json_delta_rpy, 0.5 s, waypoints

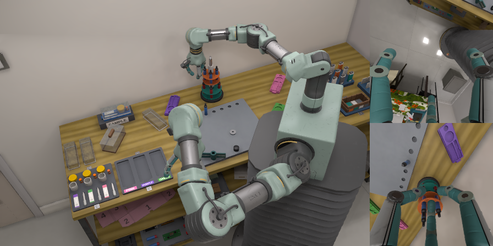R 601 -425 223, 6 -6 -100, 58 -81 8, 27, tips 0 -21 147, 19 11 147, -18 11 147. L 338 302 464, 0 0 -100, 0 -100 0, 142, tips 0 82 147, 71 -41 147, -71 -41 147. Base. Camera 30 933 1429, 30 -61 -73, -93 -36 -8

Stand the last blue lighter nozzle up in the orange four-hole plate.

{"right": {"position": {"x": -49.3, "y": 63.1, "z": -70.6}, "rotation": {"roll": 10.2, "pitch": -4.5, "yaw": -17.0}, "index": {"index_x": 0.4, "index_y": -0.2, "index_z": -0.6}, "middle": {"middle_x": 0.2, "middle_y": 0.0, "middle_z": 0.0}}, "left": {"position": {"x": -0.7, "y": -0.1, "z": 0.1}}, "base": {"forward": -0.1, "left": -0.2, "turn_left": 0.0}}
